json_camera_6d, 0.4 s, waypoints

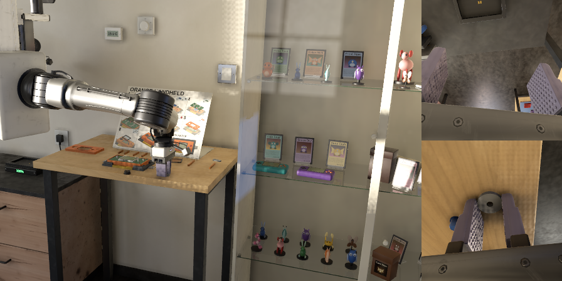R -176 117 1598, -3 97 25, -31 23 -92, 25. L -842 -278 2051, -3 97 25, 81 17 -56, 94. Base. Camera 527, 3 -97 -25
{"right": {"position": [-0.176, 0.117, 1.598], "rotation": [0.951, 0.107, -0.289, -0.306, 0.227, -0.924], "gripper": 0.025}, "left": {"position": [-0.842, -0.278, 2.051], "rotation": [0.581, -0.183, 0.793, 0.813, 0.169, -0.557], "gripper": 0.094}, "base": [0.000, 0.000, 0.000]}

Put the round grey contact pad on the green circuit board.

{"right": {"position": [-0.181, 0.086, 1.594], "rotation": [0.955, 0.104, -0.277, -0.294, 0.228, -0.928], "gripper": 0.022}, "left": {"position": [-0.842, -0.278, 2.051], "rotation": [0.581, -0.183, 0.793, 0.813, 0.169, -0.557], "gripper": 0.094}, "base": [0.000, 0.000, 0.000]}
